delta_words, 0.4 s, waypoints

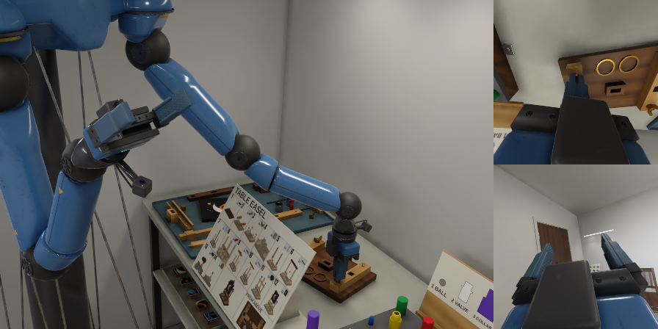R -119 213 681, 62 -59 -51, -64 0 -77, 94. L 296 871 1239, 0 100 0, -39 0 92, 4. Base. Camera 943, 1 40 92, 100 -3 0

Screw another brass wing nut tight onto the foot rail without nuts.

R right 0 L right 0 cw 1 open 38 B500500500
